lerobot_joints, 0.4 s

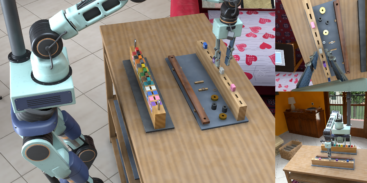R joints -2 59 -8 49 7 73 -94, 697 -10 143, -1 0 -100, -100 -1 1, 30. Torso joints 386. Base. Camera 57 -1341 1169, 17 76 -63, 97 -22 -1
{"j1.pos": -2.5, "j2.pos": 59.1, "j3.pos": -8.1, "j4.pos": 48.8, "j5.pos": 7.1, "j6.pos": 73.0, "j7.pos": -94.3, "grip.pos": 22, "t1.pos": 385.8, "forward.pos": 0.0, "left.pos": 0.0, "turn_left.pos": 0.0}

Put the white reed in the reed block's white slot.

{"j1.pos": -2.4, "j2.pos": 61.2, "j3.pos": -7.6, "j4.pos": 50.5, "j5.pos": 7.1, "j6.pos": 68.5, "j7.pos": -94.4, "grip.pos": 22, "t1.pos": 385.9, "forward.pos": -0.1, "left.pos": 0.0, "turn_left.pos": 0.0}
